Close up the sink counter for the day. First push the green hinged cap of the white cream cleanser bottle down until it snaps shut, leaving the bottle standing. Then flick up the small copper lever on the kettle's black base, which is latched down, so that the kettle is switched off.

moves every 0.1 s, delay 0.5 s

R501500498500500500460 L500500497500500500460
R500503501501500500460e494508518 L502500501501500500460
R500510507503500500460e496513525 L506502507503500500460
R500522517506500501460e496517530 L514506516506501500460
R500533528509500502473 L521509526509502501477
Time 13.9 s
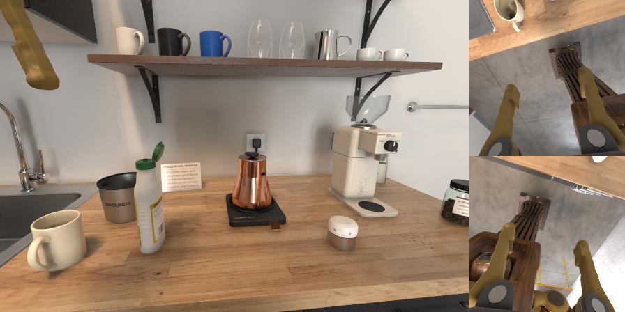C514 R531483292501600500599499512100e597419252 L439499304500600500599500511100e420413232

R500542535512500502500 L527512534511502501500
R500545538514500502500 L531513539513502501500
R500547539514500501500 L532514540514502500500
R500548540515499501500 L533514541515503500500
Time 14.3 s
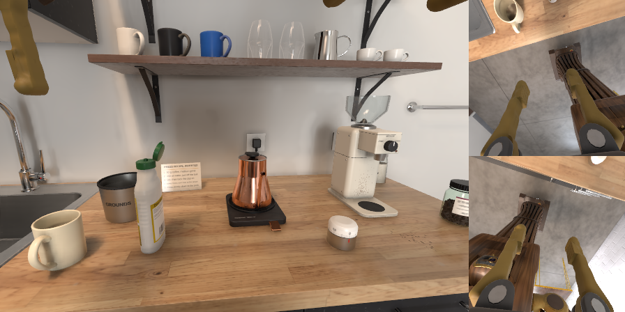C514 R531485294501600502599499511059e598420254 L441499306500600502599500511055e420413233

R500548540515499501500e477514530 L533514541515503500500
R500548540515500502500e474514530 L533514542515503501500
R500547540514500502500e471516532 L533514542515503501500
R500548540514500502500e472522535 L533514541515503501500
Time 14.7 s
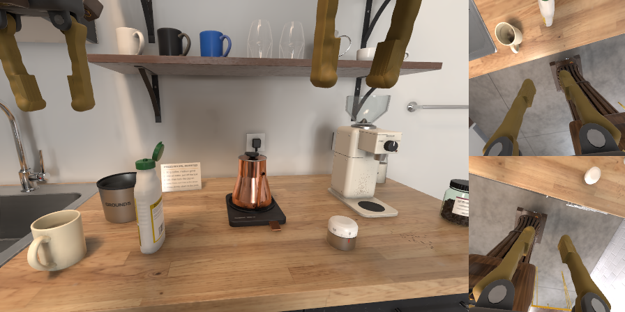C514 R530499307498599515599500511043e598424260 L449504318499599514600500509042e427414240

R500547539515500502500e472527537 L532514540515503500500
R500546538515500502500 L531513538514503500500
R500540532513499501500 L527510532512502500500
R501531525510499501500 L521507524509502500500
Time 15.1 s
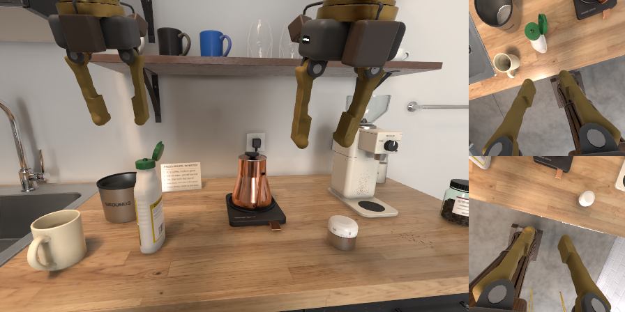C514 R530516321497595531599500512043e593427267 L460509334499595531600500506042e438417248

R501520515 L513504514506501500500
hold
R500503500502500500500
hold
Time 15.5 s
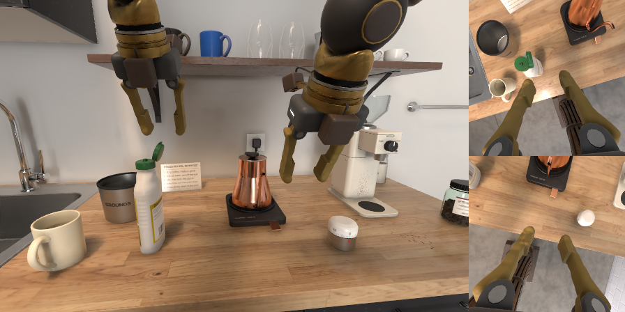C514 R530533335495588546599500512043e585433276 L471514348499589545600500502042e450423256

hold
hold
hold
hold
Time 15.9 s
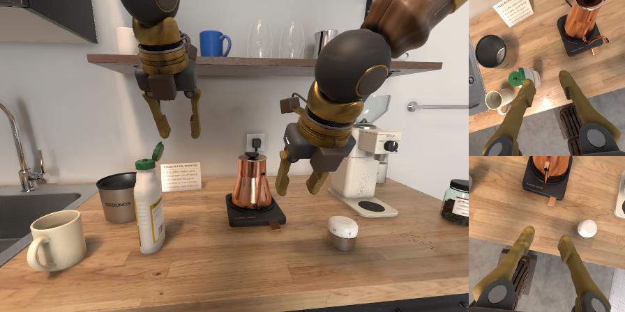C514 R530539341493585552599500513043e582439282 L475516354499586551600500501042e456427259

hold
R501499495 L501498496
hold
L501498496
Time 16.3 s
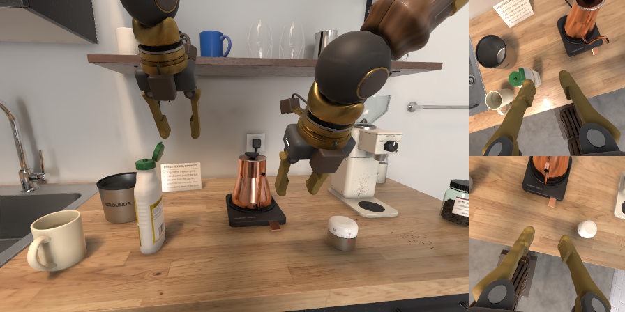C514 R529540341493585553599500513043e582440282 L475516354500586551600500501042e456427259

hold
hold
R501507503 L501505504
R501515510 L501512512
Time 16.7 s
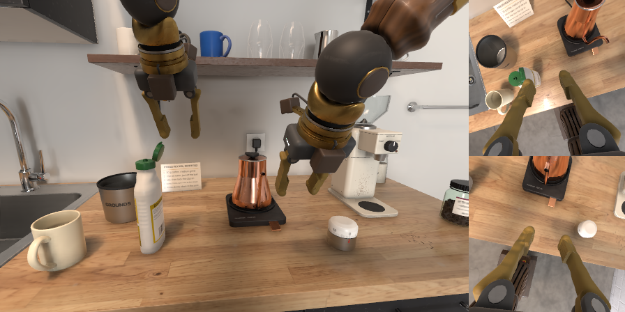C514 R530539341493585553599500513043e582439282 L475516354499586551600500501042e456427259

R500529521 L498521521
R500539530 L492523525
R500546535e477551529 L481518518
R500549536e476557528 L470509508
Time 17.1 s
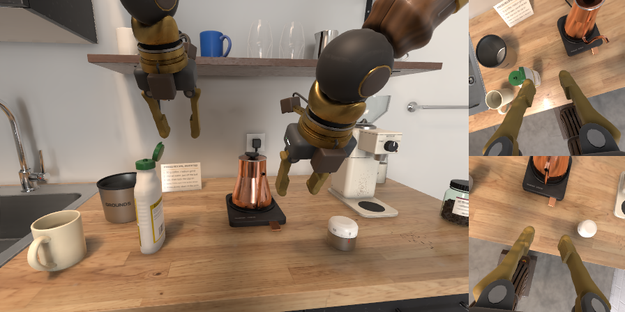C514 R530539341493585553599500513043e582439282 L475516353500586551600500501042e456427259

R500549536500500500500e474560525 L463502499
R500548536e473563522 L463501497
R500544534e474561517 L472507497
R500539529e476559513 L484513498
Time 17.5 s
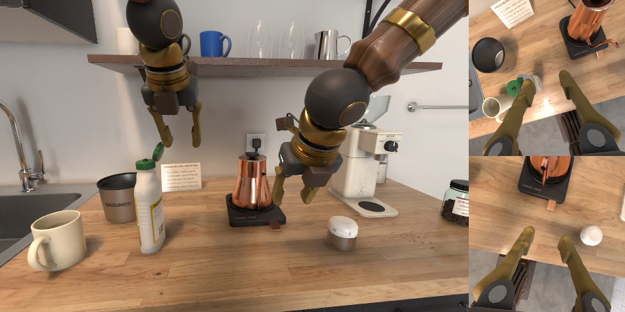C514 R529549349494585552599500512043e579446286 L473523361499586551600500501042e455433265

R500531522 L494517497
R500523516 L499517497
R499518511 L501516496
R498516509
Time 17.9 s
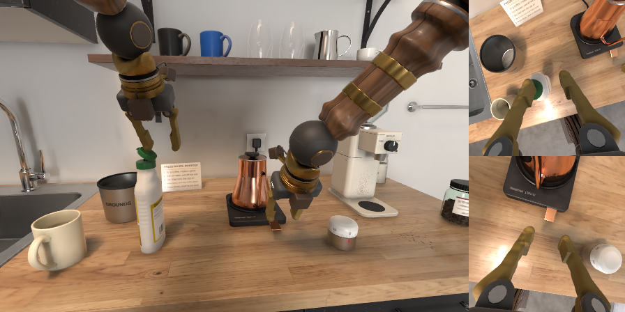C514 R529566363494585552599500512043e573462294 L461524362500586551600500501042e448435267

R498511504
L502514497
hold
hold
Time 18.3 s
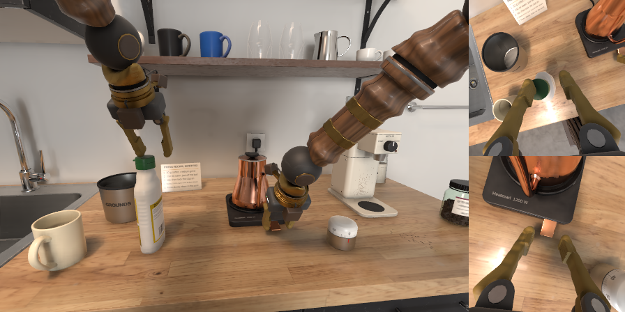C514 R528577373493585552599500513043e567476297 L458527363499585553600500501042e445436269

hold
hold
R499499497
R498499498
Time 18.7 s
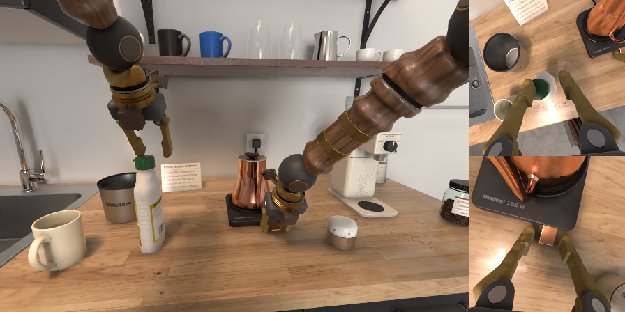C514 R528581376493585552599500513043e565482298 L458528363498585553600502501042e447436268

hold
hold
R499499496
hold
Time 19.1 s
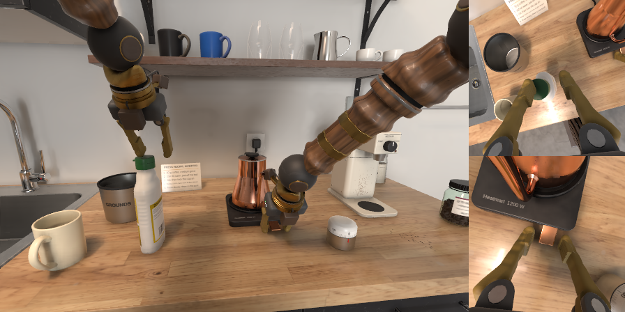C514 R528581376493585552599500513043e565482298 L458528363498585553600502501042e447436269

hold
R500499495500500500472 L502505497
L502495496
L502481491
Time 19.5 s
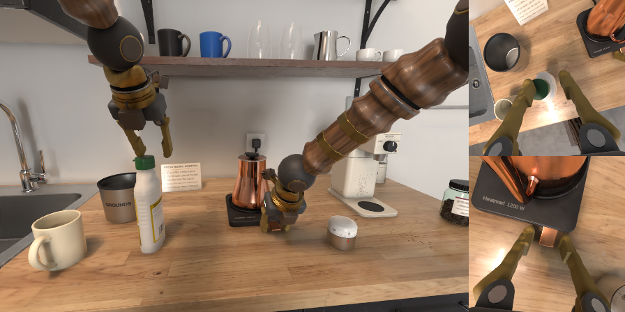C514 R528581377493585552599500512043e564482298 L458528363498585553600502501042e447436269

R499498494500500499500 L502467484
R499495495496500499500 L502464468
R499493495491500498500 L502473455e493479482
R499491495487500498500 L501483455e496484485
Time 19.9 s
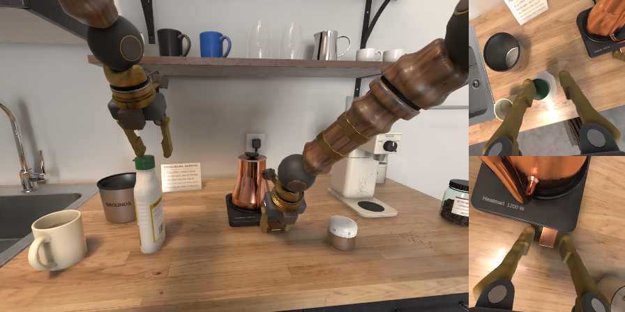C514 R528581377493585552599500512040e564482298 L458527363498585552600502501042e447436268

R499490495487500499500 L501489464e496492492
R499492495491500500500 L500494479e496502503
L501497489e495509511
Le494514516
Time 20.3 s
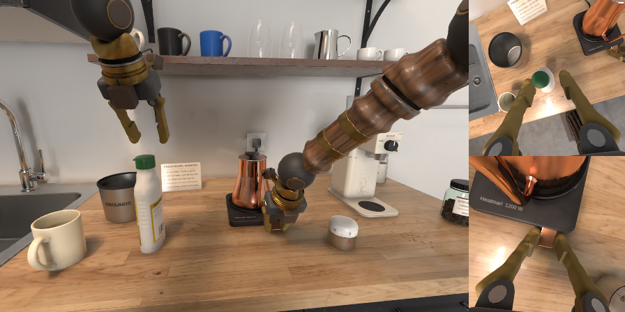C514 R528581376494587549599500512025e565483297 L458518356499586551600500501042e445429262

hold
R499496496501499500500
hold
hold
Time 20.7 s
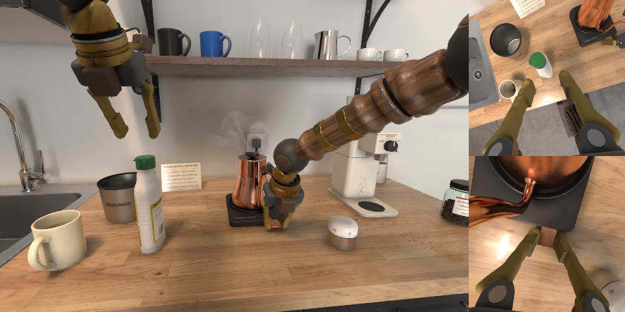C514 R528579376496594535599500512025e565487297 L458515345500586552600500501042e446420253

hold
hold
L501500499
hold
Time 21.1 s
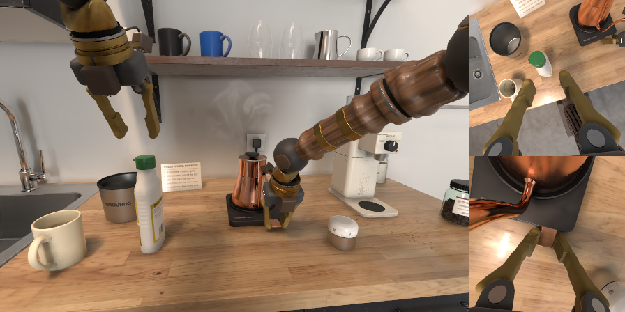C514 R528579376496594535599500512025e565488297 L458515345500586551600500501042e446420253

hold
L501500499
hold
hold
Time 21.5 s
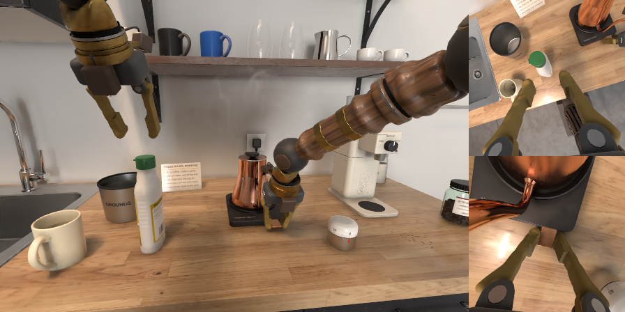C514 R528579376496594535599500512025e565488297 L458515345500586551600500501042e446420253

hold
R499496495501499500525
R499496493
R500492488
R502485482
R503474472
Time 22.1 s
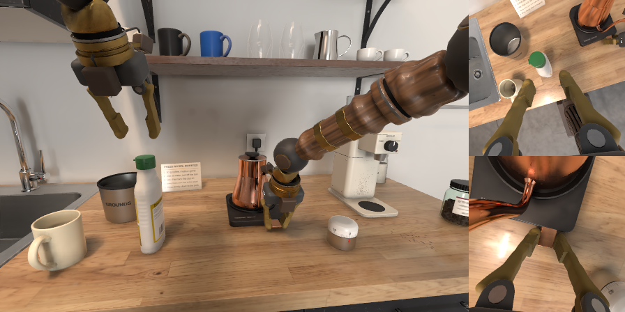C514 R528579376496594535599500512025e565488297 L458515345500586551600500501042e446420253

R503467463
R504463458
R504463457e510465494
R504468463
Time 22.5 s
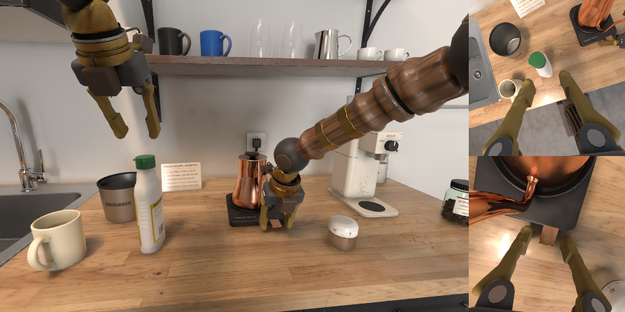C514 R528578375495594535599500513050e566486297 L458515345500586551600500501042e446420253

R503476472
R502486483
hold
hold
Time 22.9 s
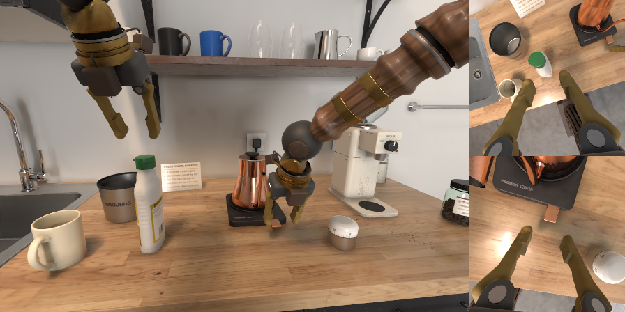C514 R529568363495593536599500513050e573471296 L458515345500586551600500501042e446420253

hold
hold
hold
R501499496
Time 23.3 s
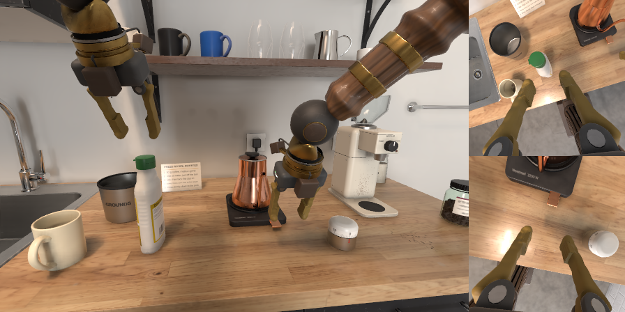C514 R530560355495593536599500513050e577459293 L458515345500586551600500501042e446420253

hold
R501498496
hold
hold
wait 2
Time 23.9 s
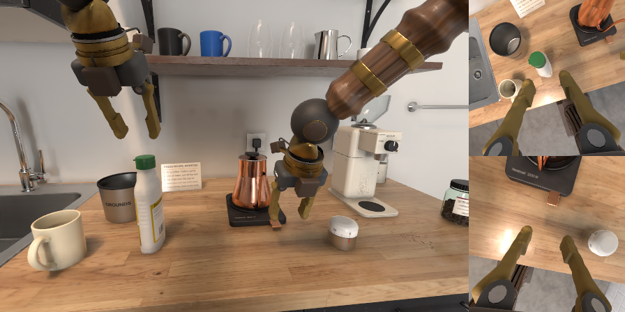C514 R530560355495593535599500513050e577459292 L458515345500586551600500501042e446420253

hold
hold
hold
hold
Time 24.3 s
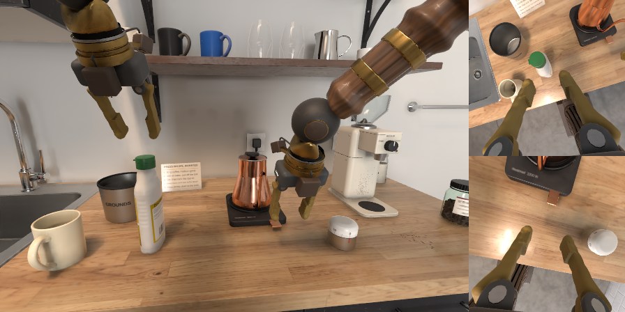C514 R531560355495593535599500513050e577458292 L458515345500586551600500501042e446420253

hold
hold
hold
hold
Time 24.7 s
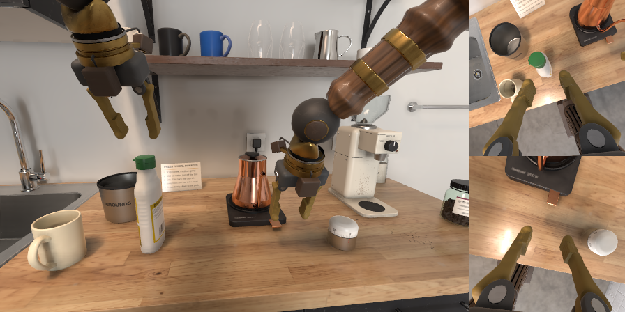C514 R531560355495593535599500513050e577458292 L458515345500586551600500501042e446420253

hold
hold
hold
hold
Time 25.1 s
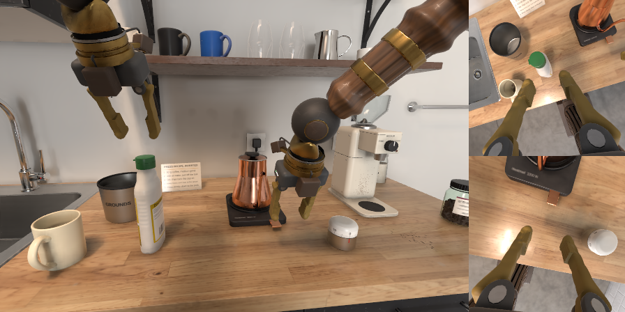C514 R531560355495593535599500513050e577458292 L458515345500586551600500501042e446420253

done
